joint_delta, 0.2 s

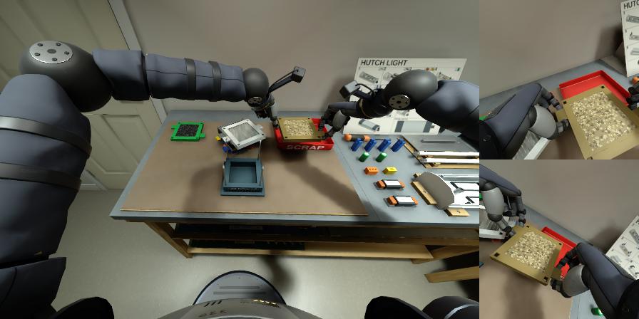R joints 114 69 -106 113 80 -59 52, 541 -272 138, 0 21 -98, 100 1 1, 11, tips 15 29 124, 15 65 125, 7 45 63, -10 42 56, -22 41 51. L joints 111 8 -108 85 75 -49 97, 600 -126 137, 0 -42 -91, -100 0 0, 11, tips 15 -28 124, 15 -63 125, 7 -45 63, -10 -42 56, -22 -41 51. Torso joints 616. Base. Head 0 48. Camera 129 -1 466, 67 0 -74, 0 -100 0

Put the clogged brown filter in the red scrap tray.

R486478475435509544459489t501516495i502485495m500500500r500500500l500500500 L463460501411509517460489t501485496i502514496m500500500r500500500l501501501 T501 B500500500 E500500
